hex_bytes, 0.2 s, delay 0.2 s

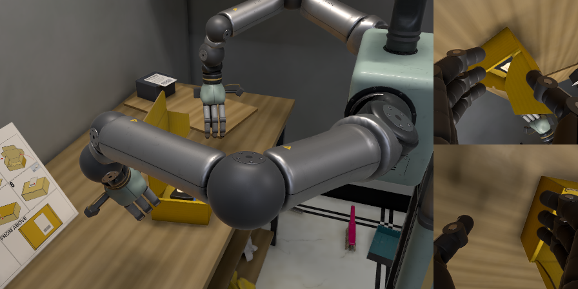R -23 684 1175, 0 99 -17, 12 -17 -98, 72, tips 0 -46 145, 23 44 146, 0 44 147, -23 44 147. L -194 627 770, 9 82 57, -67 -38 64, 45, tips 0 32 145, 23 -30 147, 0 -30 147, -23 -30 147. Base. Camera 799, -1 54 84, 100 2 0

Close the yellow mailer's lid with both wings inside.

6777F88C95527E08806E180080080080080080080080080080080080072B926827800800800A5A800800800800800800800800800800800800800800800
